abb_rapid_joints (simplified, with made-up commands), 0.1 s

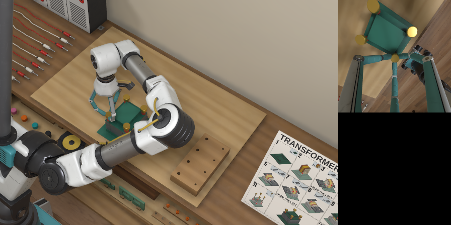R joints -24 139 57 121 -56 77 64, 421 -103 920, 0 0 -100, -100 -3 0, 17, tips 0 -15 196, 14 10 198, -11 7 197. Torso joints 161. Base. Camera -334 -824 2343, 51 31 -80, 60 -80 6
MoveAbsJ [-23.5,139.3,57.3,121.0,-55.7,77.1,63.6], v10, fine, tool0;
g_MoveTo 17.3;
Set_thumb [0.0,-15.2,196.4];
Set_index [14.2,9.8,197.9];
Set_middle [-10.9,6.5,197.1];
Set_torso [161.5];
Set_base [0.0,0.0,0.0];

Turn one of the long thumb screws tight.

MoveAbsJ [-23.4,139.2,57.3,121.0,-55.6,77.2,63.7], v10, fine, tool0;
g_MoveTo 53.2;
Set_thumb [0.0,19.1,181.5];
Set_index [-31.8,-20.0,169.0];
Set_middle [33.0,-17.2,170.6];
Set_base [0.1,-0.1,0.0];
